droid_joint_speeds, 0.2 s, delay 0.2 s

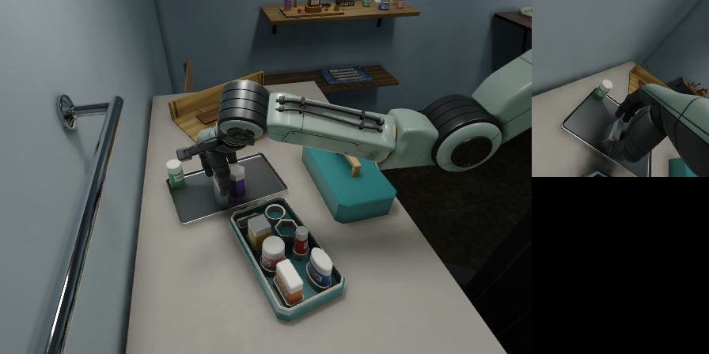R joints 7 39 66 -34 -89 63, 753 -189 80, 0 0 -100, 28 -96 0, 52, tips 20 20 148, 31 91 150, 8 92 150, -13 48 80. Torso joints 634. Base. Camera 739 336 553, -13 -73 -67, -99 17 0

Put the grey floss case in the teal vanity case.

[0.00, 0.00, 0.00, 0.00, 0.00, 0.00, 0.66, 0.000, 0.011, 0.000, 0.000, -0.017, 0.000, -0.001, -0.017, 0.000, 0.000, 0.000, 0.000, 0.000, 0.000, 0.000, 0.00]
